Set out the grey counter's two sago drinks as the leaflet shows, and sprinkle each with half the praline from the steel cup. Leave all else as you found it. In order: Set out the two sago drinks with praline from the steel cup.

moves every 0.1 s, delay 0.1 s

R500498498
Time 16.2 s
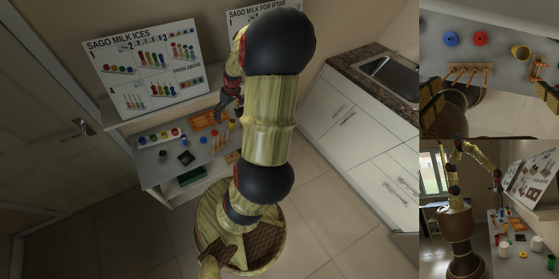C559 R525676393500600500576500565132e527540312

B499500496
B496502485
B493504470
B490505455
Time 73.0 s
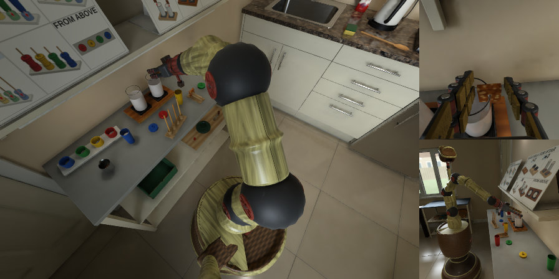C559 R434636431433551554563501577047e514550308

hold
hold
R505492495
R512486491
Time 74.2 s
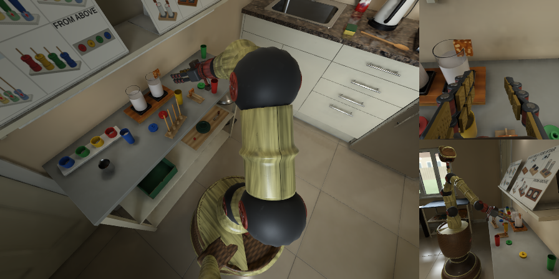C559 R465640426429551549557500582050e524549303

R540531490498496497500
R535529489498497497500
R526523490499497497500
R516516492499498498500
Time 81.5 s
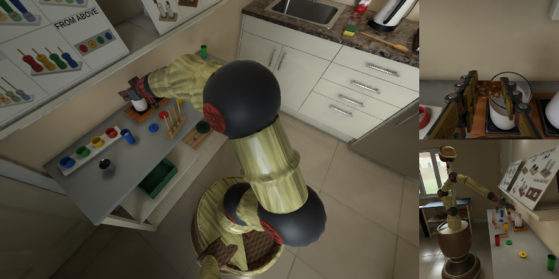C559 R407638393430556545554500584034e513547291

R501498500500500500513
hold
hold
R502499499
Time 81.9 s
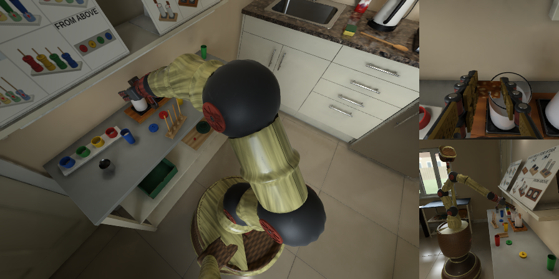C559 R407638393430556545554500584034e513547291

hold
hold
hold
hold
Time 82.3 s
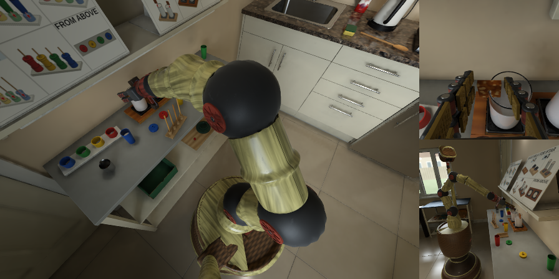C559 R407638393430556545554500584047e513547291

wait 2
R507492497
R513485493
R520475487
R525469484501500500500
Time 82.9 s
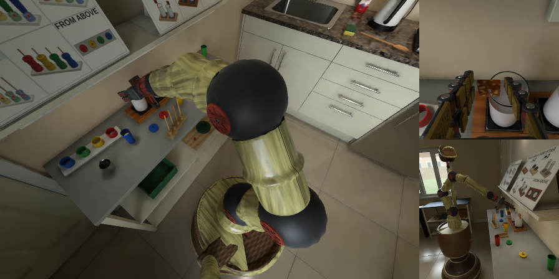C559 R410635391430556545554500584047e516545289

R529465482501500498500
R530464481501499496500
R527467481503498493500
R523472481504498489503
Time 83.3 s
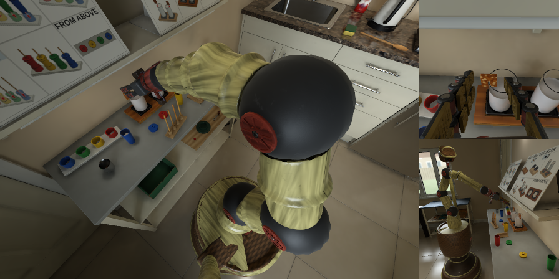C559 R421621384431556546554497584047e525536277

R513483483505497487500
R504494487505495486500
R498501489505495485500
R497502489505495484506
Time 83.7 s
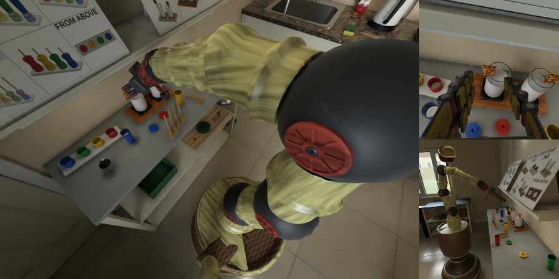C559 R426613377439564547548482586047e531529270

R493506484505492481500
R488511480506489478500
R484515478506488476500
R480520473506484474500
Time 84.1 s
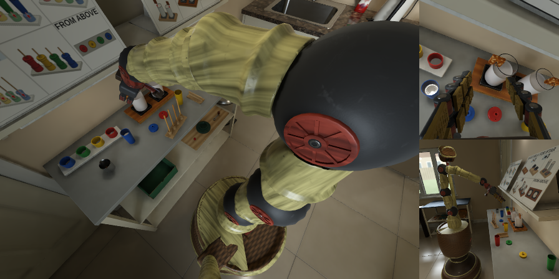C559 R423617370453575547530464588053e529528273

R477523467506481472503
R477525463505479474500
R477524462505478477500
R479523461506478479500
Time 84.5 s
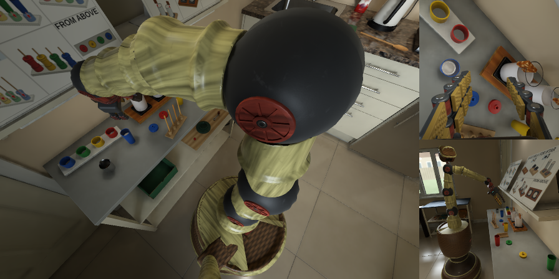C559 R414627357474586545489451587056e517529279

R479522460507478480504
R480522459509478480500
R480521458510479479500
R481520457512480478500
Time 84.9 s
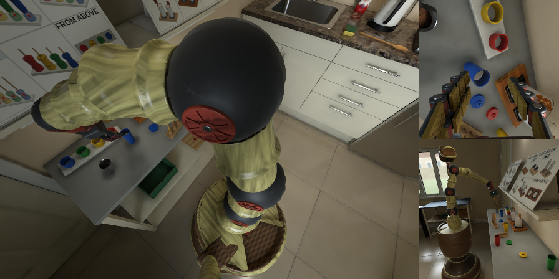C559 R404637340487586548447453570060e504531280

R482519457513481477500
R484518457513482474500
R486517458512483472500
R489515463510486474500
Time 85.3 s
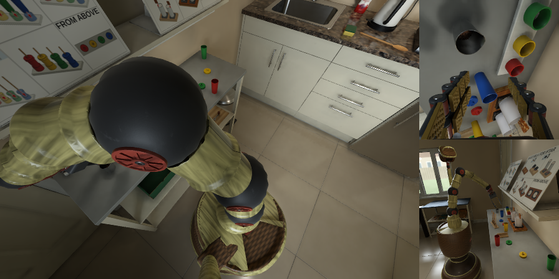C559 R396645321501578563415468542060e485537275

R492511470508490477500
R496507479506494483500
R498504487503496489500
R500501495501498495500
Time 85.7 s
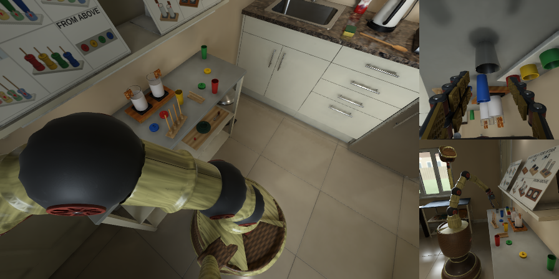C559 R392651308515566574403495524060e469546267

hold
hold
hold
hold
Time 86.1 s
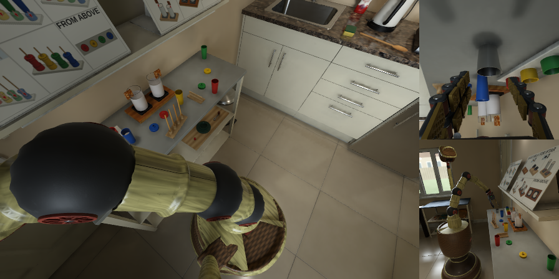C559 R392652307517565574403499523060e467548266

hold
R501498500
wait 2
R502504504
R503512508500501499500
R505521513
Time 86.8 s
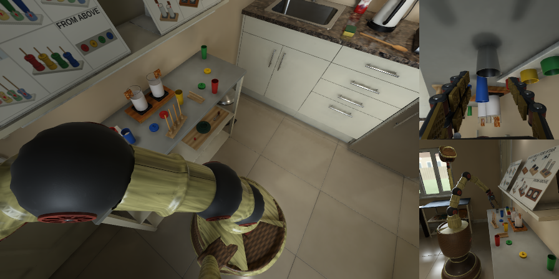C559 R392653307517565574403499523060e467548266

R505525515
R505523513
R504518509
R504512506
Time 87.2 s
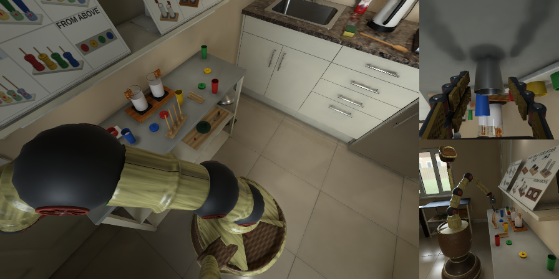C559 R393663313518564574403500524060e462552268

R502506503500500500474
R502502501
R502501501
hold
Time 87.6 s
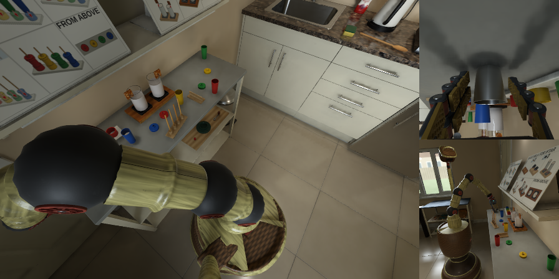C559 R394667315519564574403501524060e460553268

R501499500
hold
hold
hold
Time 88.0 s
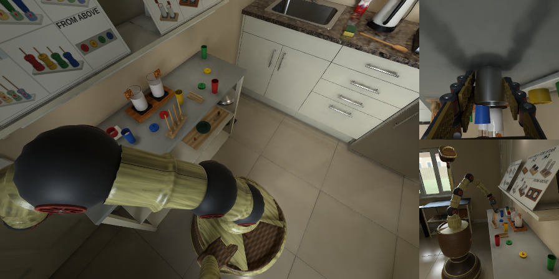C559 R394668315519564574403501524043e460553269

hold
hold
R503490501500499499490
R507482504501498498500
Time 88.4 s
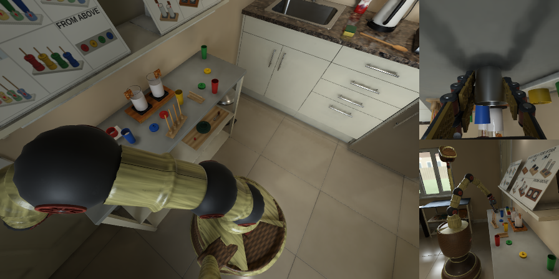C559 R394667315519564574403501524042e460553268

R517478511501495493500
R527478519501492488500
R532480526501490485500
R533481530501490484500
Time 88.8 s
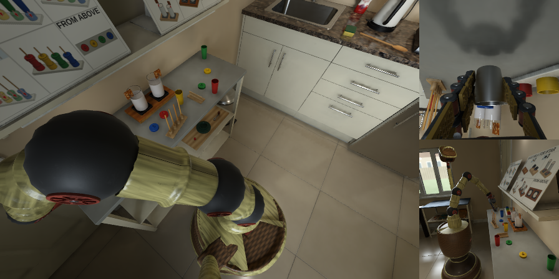C559 R402659321519561577402513514042e467548270

R532482532502490484500
R532482534502489484500
R532483536502489484500
R531483538502490484500
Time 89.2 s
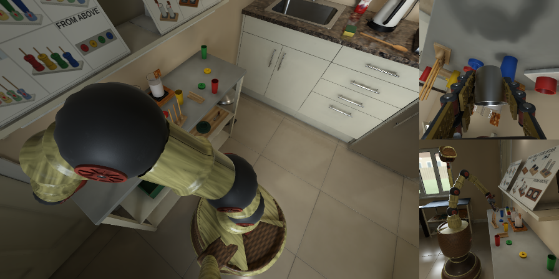C559 R415652335520555581407536499042e477542275

R529484540502490484500
R527484542501489484500
R526484543501489484500
R525483544502489484500
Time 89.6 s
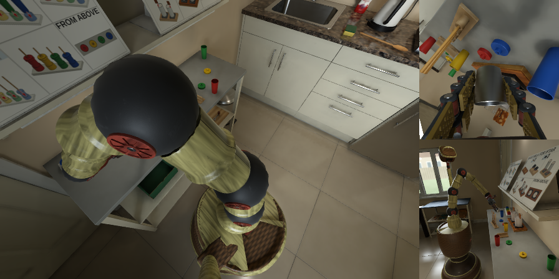C559 R427646353519549585419557485042e486538280

R523484546502489484500
R521484547502489484500
R519484549502489484500
R516484549502489484500
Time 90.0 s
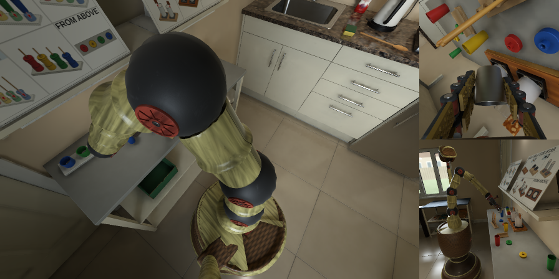C559 R436640372516544589438574474042e494535285

R514484550502489484500
R511484551502489485500
R508485552502489485500
R506485552502489484500
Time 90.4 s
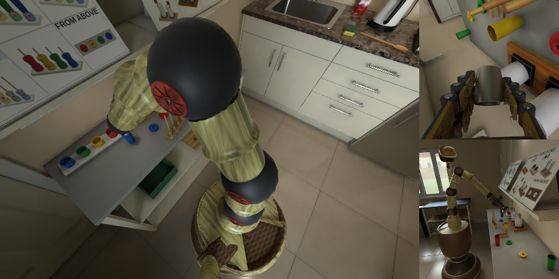C559 R440634394511539591462587468042e498535290

R502485552502489484500
R498484552502489485500
R495485550501489485500
R492486546501490486500
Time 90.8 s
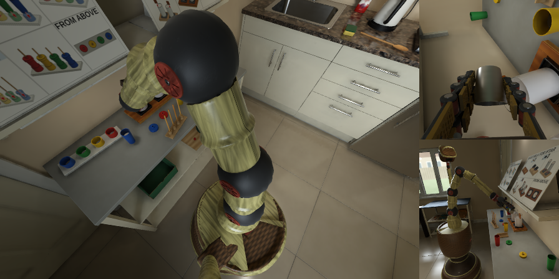C559 R441629414506536593486593465042e498536298

R492489535502492489500
R493492522502494493500
R496494510
R499496503
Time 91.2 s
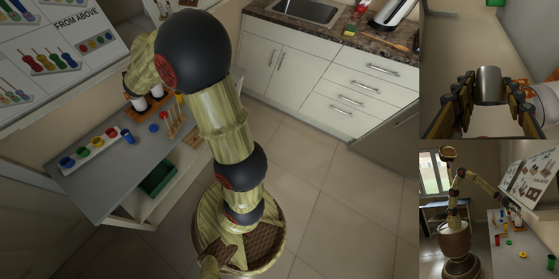C559 R437625429500534594506594466042e497538304

R501498500500500500500
R501499500
hold
hold
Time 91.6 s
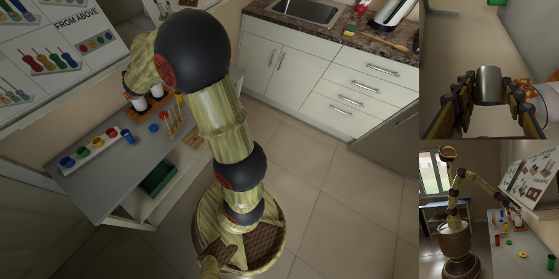C559 R437625430500534594507594466042e496538305

hold
hold
hold
hold
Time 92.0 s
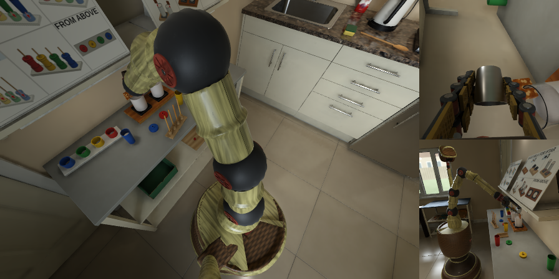C559 R437625430500534594506594466042e496538305

hold
hold
hold
hold
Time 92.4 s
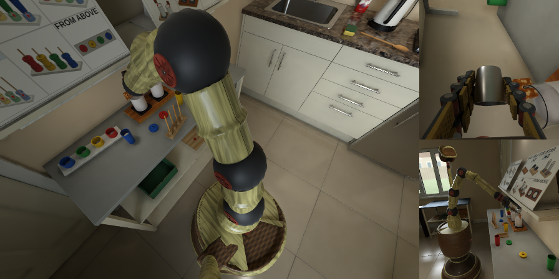C559 R437625430500534594506594466042e496538305

hold
hold
R501499500501499497500
R500499500503499494500
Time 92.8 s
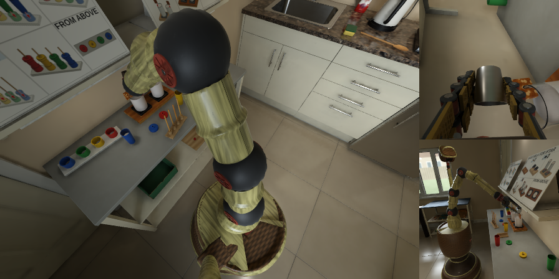C559 R437625430500534594507594466042e496538305

R499500499504499492500
R499500499505499491500
R499500499506500491500
R500500499506500491500
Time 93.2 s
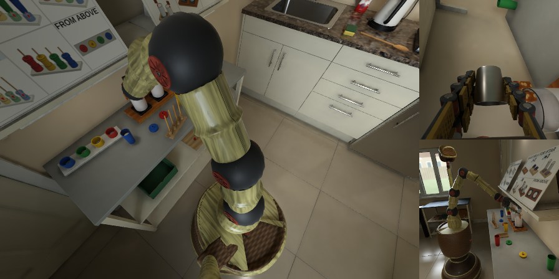C559 R436625430503528596519594472042e494540306

R500499499505500492500
R499498498505500495500
R493498493503500497500
R489499490
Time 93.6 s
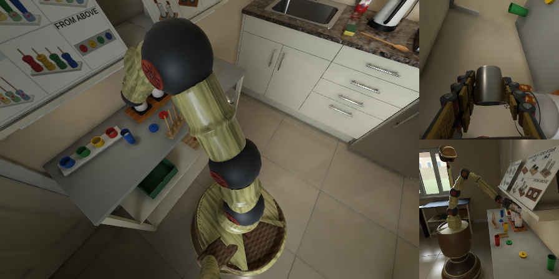C559 R435626429505520598529594479042e490542308

R499498497
R509499506
R505499503
R495498494
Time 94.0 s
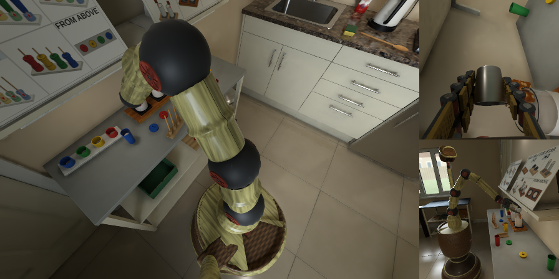C559 R434626428505520598530593479042e489542308

R499498497
R508499505
R504499503
R495498494
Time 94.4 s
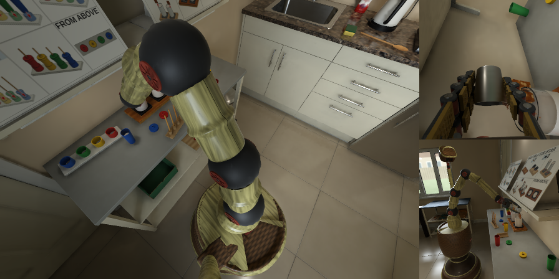C559 R434626428505520598530593479042e489542308

R499498497
R509498506
R512499509
hold
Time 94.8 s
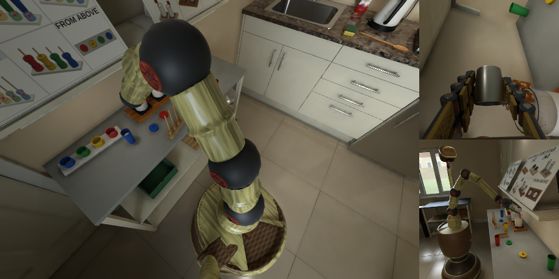C559 R435626429505520598530593479042e490542308

hold
hold
hold
hold
